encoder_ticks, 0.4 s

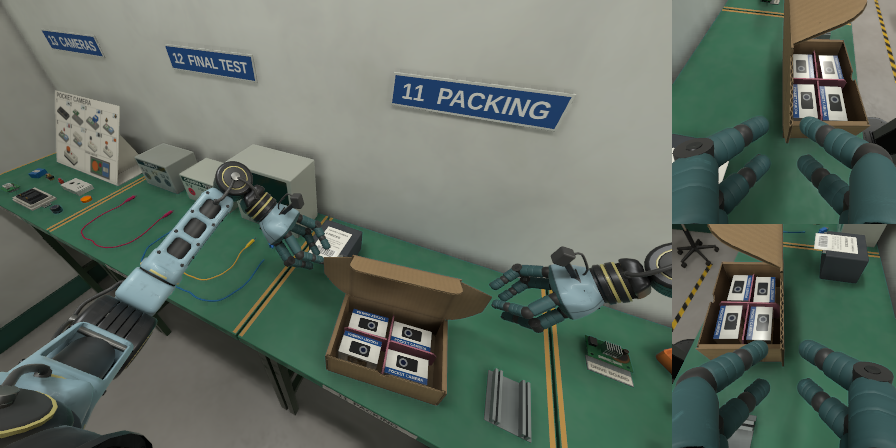R joints 36 43 -25 90 -84 88 -157, 504 -174 187, 0 74 -67, 100 2 3, 24, tips 19 -20 131, 19 20 131, -19 19 131, -19 -20 131. L joints 32 38 -15 89 -90 96 -155, 500 194 186, 0 -74 -67, -100 -1 1, 24, tips 19 20 131, 19 -20 131, -19 -20 131, -19 20 131. Torso joints 728. Base. Camera 133 27 635, 70 24 -67, 32 -95 0
2460,2536,1759,3070,1094,3048,265,24,19,-20,131,19,20,131,-19,19,131,-19,-20,131,2407,2481,1881,3065,1028,3137,282,24,19,20,131,19,-20,131,-19,-20,131,-19,20,131,728,0,0,2048

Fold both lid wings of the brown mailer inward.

2440,2504,1732,3076,1059,3000,260,0,19,-11,129,19,8,128,-19,9,128,-19,-8,128,2356,2464,1868,3114,989,3066,282,0,19,12,128,19,-7,127,-19,-6,127,-19,7,127,728,0,0,2048
